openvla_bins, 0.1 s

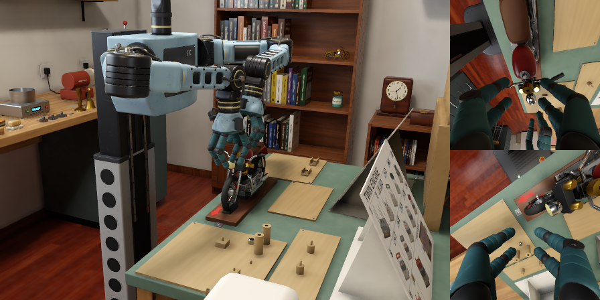R 11 28 1206, 1 97 25, 81 -15 56, 29, tips 18 -23 131, 19 23 131, -19 22 131, -19 -22 131. L 52 -27 1337, -20 98 5, 82 20 -53, 46, tips 18 31 131, 19 -32 131, -19 -30 131, -19 30 131. Base. Camera 1370, 2 -96 -29

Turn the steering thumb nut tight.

134 119 142 125 127 126 67 128 128 128 128 128 128 128 128 128 128 128 128 132 125 138 118 119 130 106 128 128 128 128 128 128 128 127 128 128 128 128 128 128 128
